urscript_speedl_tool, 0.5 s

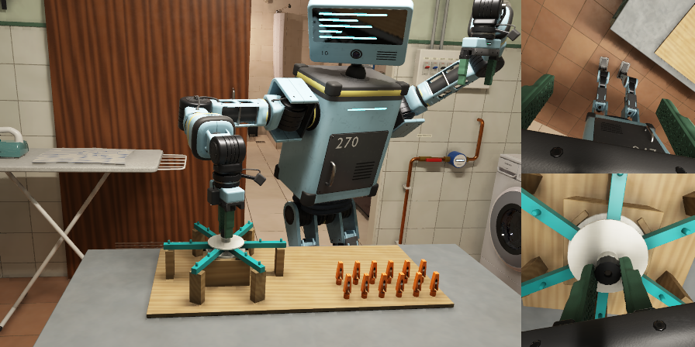R -70 449 1047, 0 100 0, 46 0 -89, 26. L 640 73 1355, 0 100 0, -88 0 -48, 110. Base. Camera 1445, 1 27 96, 100 -4 0

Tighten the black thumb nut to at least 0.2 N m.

speedl(in_tool([0.000, -0.001, 0.000, 0.00, -0.01, 2.20]), a=5) # right
rq_move(255) # right
speedl(in_tool([0.000, 0.000, 0.000, 0.00, 0.00, 0.00]), a=5) # left
rq_move(0) # left
set_base([0.000, 0.000, 0.000])
